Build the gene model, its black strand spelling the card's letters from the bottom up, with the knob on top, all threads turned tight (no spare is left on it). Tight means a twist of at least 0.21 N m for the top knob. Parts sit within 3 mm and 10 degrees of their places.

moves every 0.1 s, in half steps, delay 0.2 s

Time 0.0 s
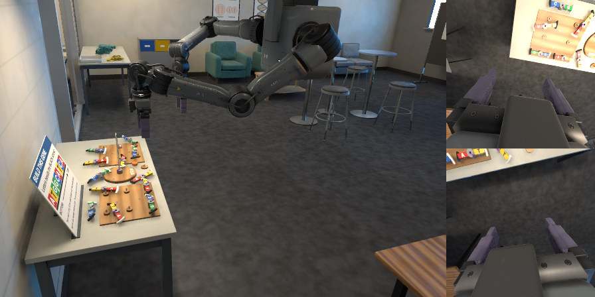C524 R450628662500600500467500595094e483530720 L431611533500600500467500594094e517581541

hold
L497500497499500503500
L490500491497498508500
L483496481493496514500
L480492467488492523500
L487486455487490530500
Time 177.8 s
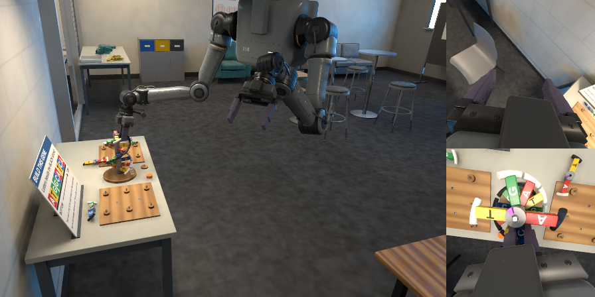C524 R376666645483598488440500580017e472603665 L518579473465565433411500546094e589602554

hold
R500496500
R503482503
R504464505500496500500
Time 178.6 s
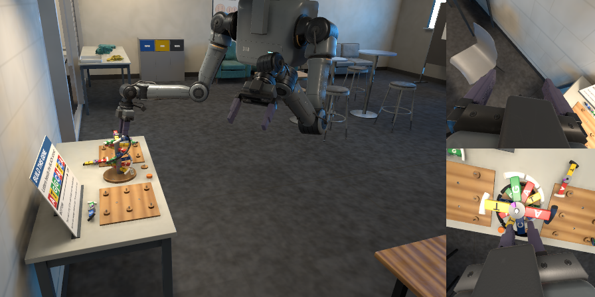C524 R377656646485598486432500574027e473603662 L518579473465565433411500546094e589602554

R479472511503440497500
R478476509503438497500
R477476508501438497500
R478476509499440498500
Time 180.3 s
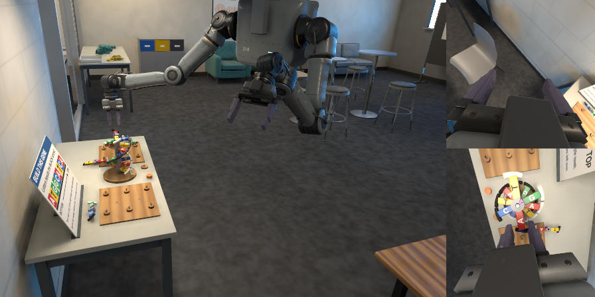C524 R366649650507598480407500464030e443585664 L518579473465565433411500546094e589602554

R506528493
R501536493
R500532496
R502528495
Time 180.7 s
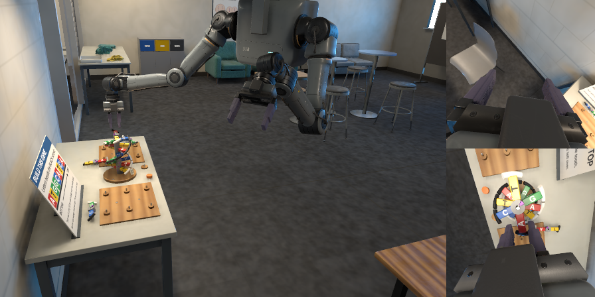C524 R367652649505598483406498465030e445587665 L518579473466565433411500546094e589602554

R500522496
R499514498
hold
hold
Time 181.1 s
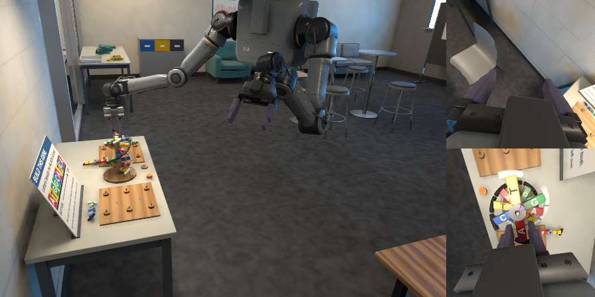C524 R367659647505598483406498465030e445587668 L518579473465565433411500546094e589602554

R500500500500500500470
hold
hold
hold
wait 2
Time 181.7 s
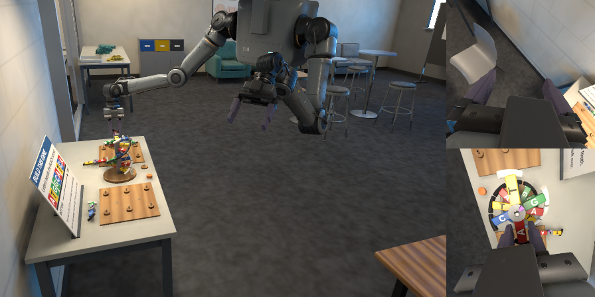C524 R367659648504598483406498465029e445587668 L518579473465565433411500546094e589602554

hold
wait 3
R500498500497500497500
R500496500495502493500
R502496499498514494500
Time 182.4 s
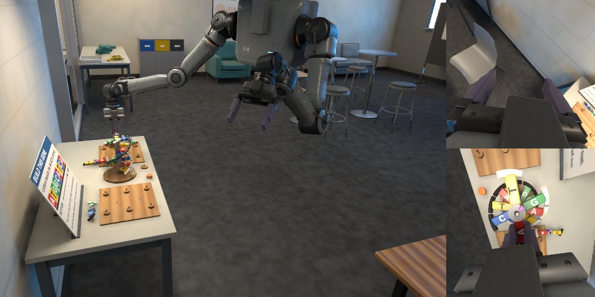C524 R367659648504598483406498465017e445587668 L518579473465565433411500546094e589602554

R506498499499528498500
R510498502500534500500
R510498502500534500500
R509500501500534500500
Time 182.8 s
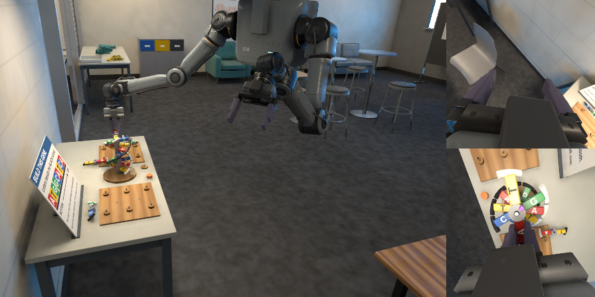C524 R367659648506598480403500475017e446588667 L518579473465565433411500546094e589602554

R511502500500534500500
R510500498500534500500
R508500499500534500500
R508500499500532500500
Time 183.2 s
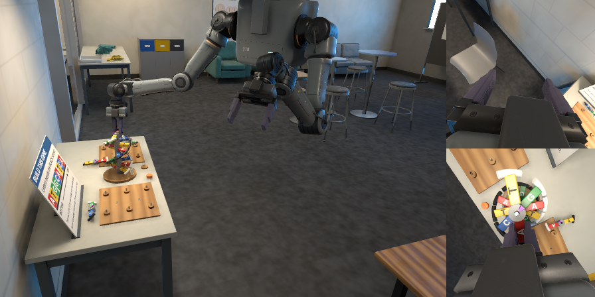C524 R370659648500598479400500501017e453593664 L518579473465565433411500546094e589602554

R507500497500530500500
R506500498500520500500
R502502499
R500506500
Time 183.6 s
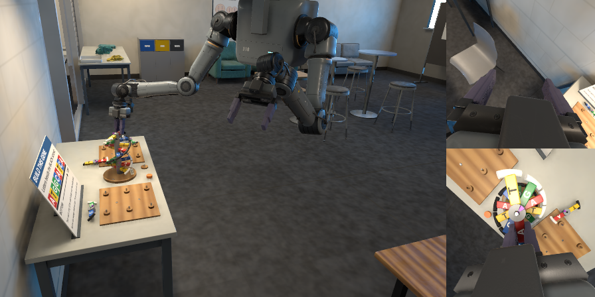C524 R372659648495598480403500526017e459597662 L518579473465565433411500546094e589602554

R498508501
R500508500
R499506498
hold
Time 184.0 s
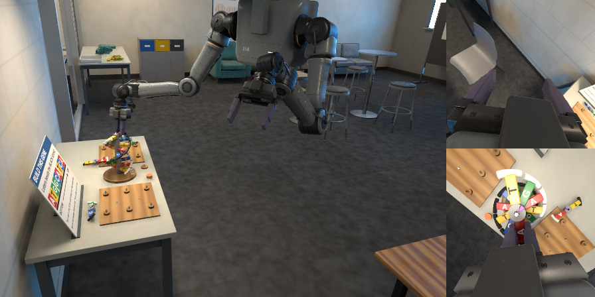C524 R372660648494598480404501529017e460598662 L518579473465565433411500546094e589602554

hold
R500500500501500502510
hold
hold
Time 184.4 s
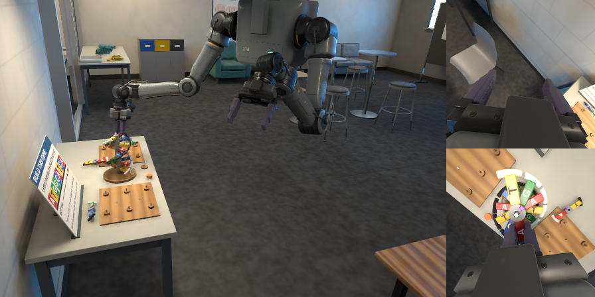C524 R372661648495598480404501529017e460598663 L518579473465565433411500546094e589602554

hold
hold
hold
hold
hold
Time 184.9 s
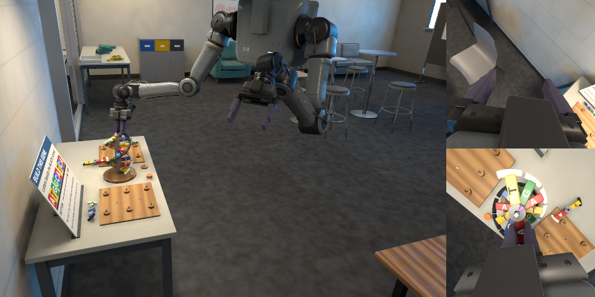C524 R372661648494598480404500529024e460598663 L518579473465565433411500546094e589602554

R500496500
R502480504
R509466507499504498500
R547474508502516495500
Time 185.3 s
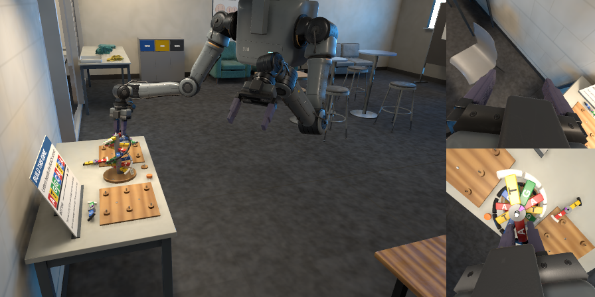C524 R372659648494598480404500529027e461598662 L518579473465565433411500546094e589602554

R588494508505528491519
R613534500507538491500
R613566489507544491500
R607586480509548490500
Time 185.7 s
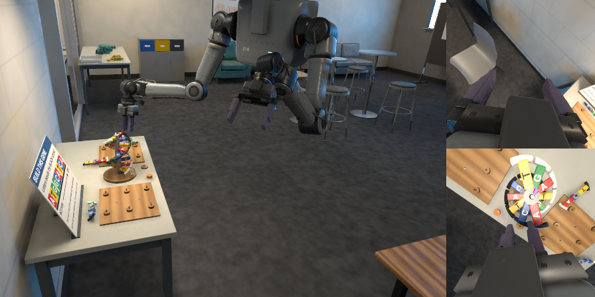C524 R388658649495599484412503547027e476604655 L518579473466565433411500546094e589602554

R592596472509552490500
R570608459509558490500
R547616452511562491500
R516612456510554493500
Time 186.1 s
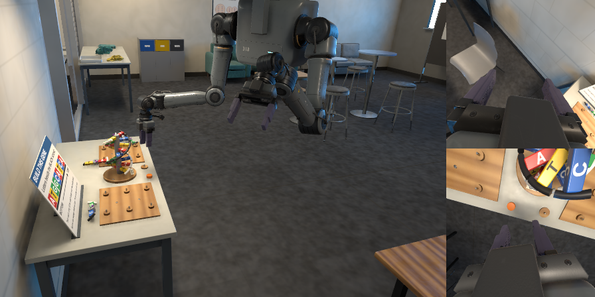C524 R407676644497600491433505574046e493608663 L518579473466565433411500546094e589602554

R494602466509542496500
R488572481506526499500
R492544492
R497522499
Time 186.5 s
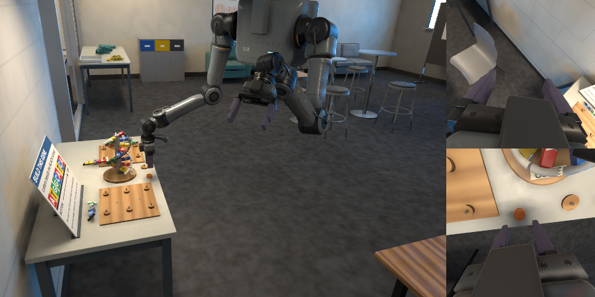C524 R410699636501600500465500594046e487607667 L518579473466565433411500546094e589602554

hold
hold
hold
R503520501
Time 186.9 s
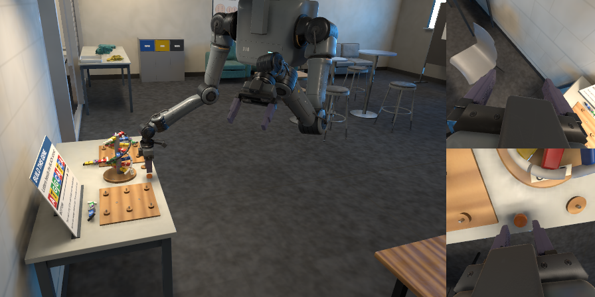C524 R409704635500600500467500594046e483607666 L518579473465565433411500546094e589602554

R502538499
R502540499
R499534498
R500528500
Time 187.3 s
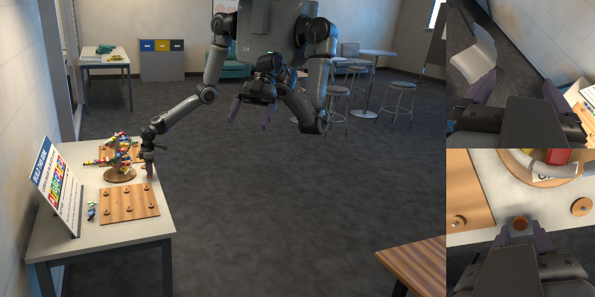C524 R410710635500600500467500594046e480606664 L518579473465565433411500546094e589602554

R500518500
R500510500
hold
hold
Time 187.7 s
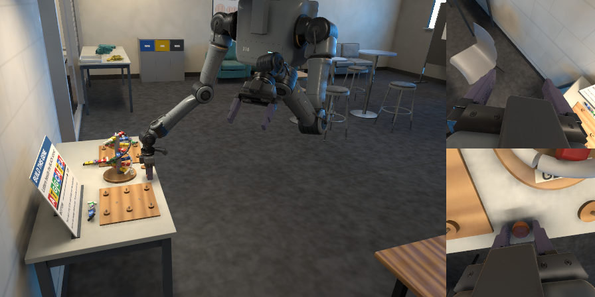C524 R410715635500600500467500594046e476605663 L518579473465565433411500546094e589602554

R500500500498500501460
R502500499500500500460
R503500501500500500460
R500500500
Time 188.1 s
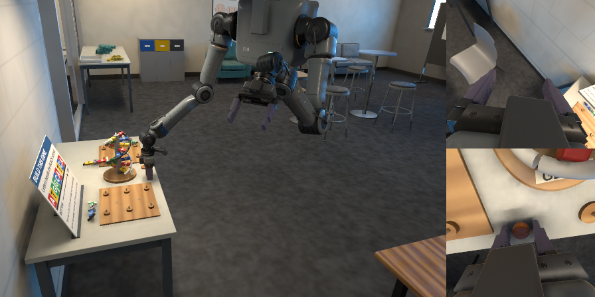C524 R409715635500600500467500594046e476605663 L518579473465565433411500546094e589602554

R500502500500500500468
hold
hold
hold
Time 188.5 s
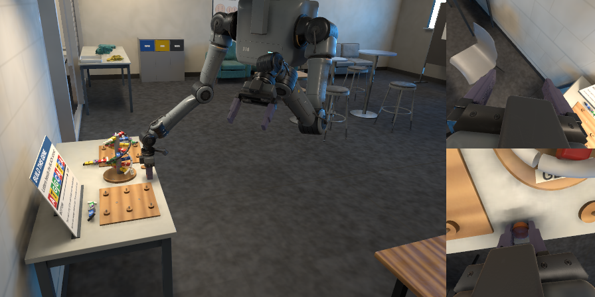C524 R410714635500600500467500594031e476605663 L518579473465565433411500546094e589602554

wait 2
R501482502
R503458503500496500500
R508426508499484498500
R508396514499470498500
R496380521500456500500
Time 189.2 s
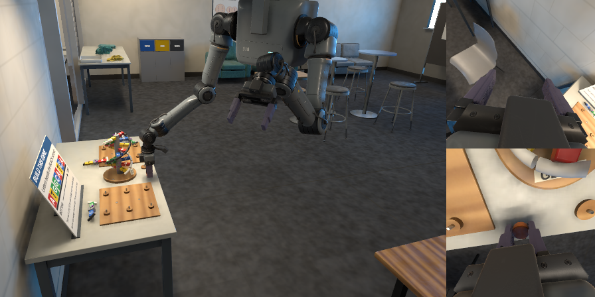C524 R410708635500600500464500593031e483607667 L518579473465565433411500546094e589602554

R482378525500446500500
R467390520502440499500
R456406514502438499500
R449422509500436500500
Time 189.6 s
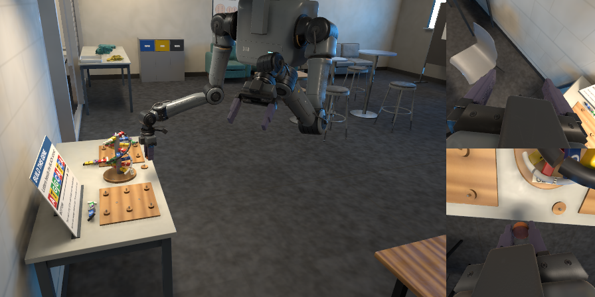C524 R408682640499600499434500575031e490608669 L518579473465565433411500546094e589602554

R450434504500436500500
R453446503502436499500
R454452500502436499500
R454456500500438500500
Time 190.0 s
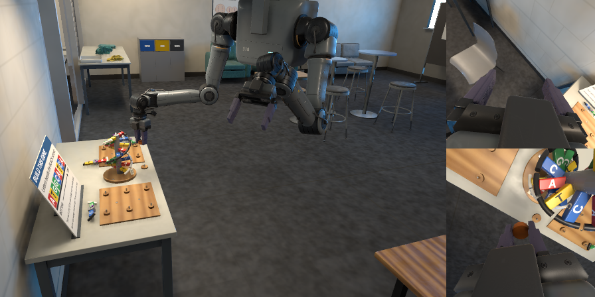C524 R398666642500600499406500535031e480606662 L518579473465565433411500546094e589602554

R456460499500438500500
R456464499500436500500
R457466497500436500500
R458468498500438500500
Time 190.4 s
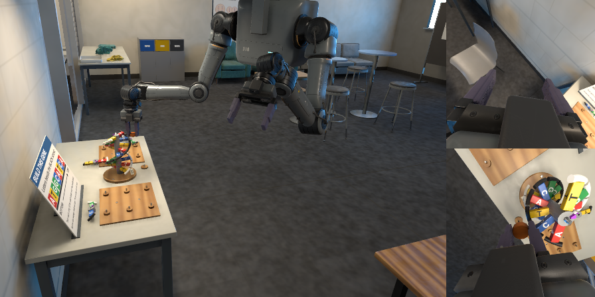C524 R388657641500600500401500487031e468601657 L518579473465565433411500546094e589602554

R458470498500438500500
R458474498500438500500
R457478497500438500500e457474505
R461488495500442500500e461476515
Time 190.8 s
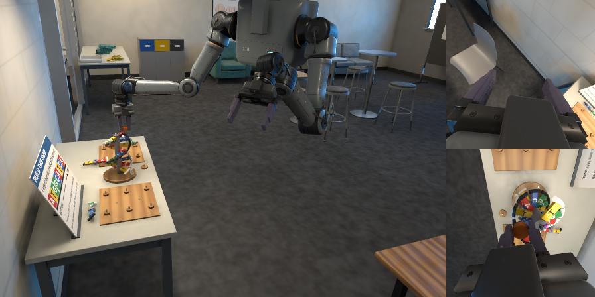C524 R380650641500600500415500447031e459596656 L518579473465565433411500546094e589602554

R467500494498448501500
R475514498498466501500
R487524499500484500500
R498520501
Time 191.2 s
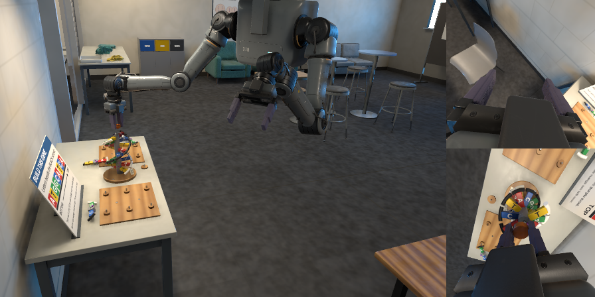C524 R371648640501600500446500416031e449590659 L518579473465565433411500546094e589602554

hold
hold
hold
hold
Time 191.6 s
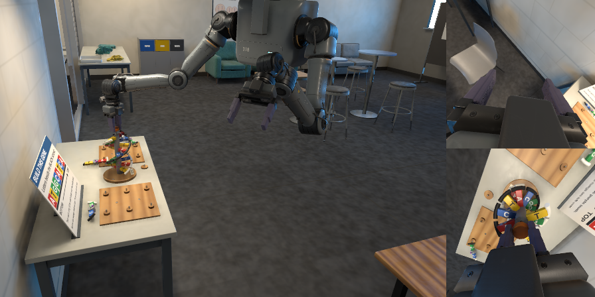C524 R370651640501600500452500412031e446589663 L518579473465565433411500546094e589602554

R499502498500498500500
R498506496
R499508498
R501510502
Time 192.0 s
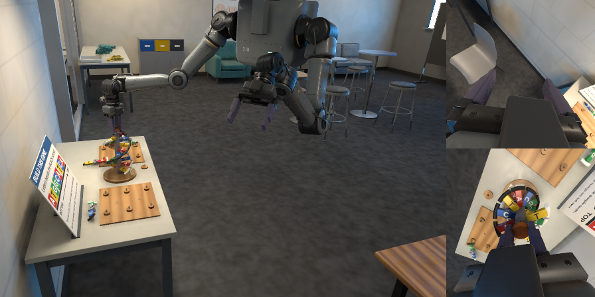C524 R370652640501600500453500412031e446588663 L518579473465565433411500546094e589602554

R501510502
R500510500
R499510498
R500510500
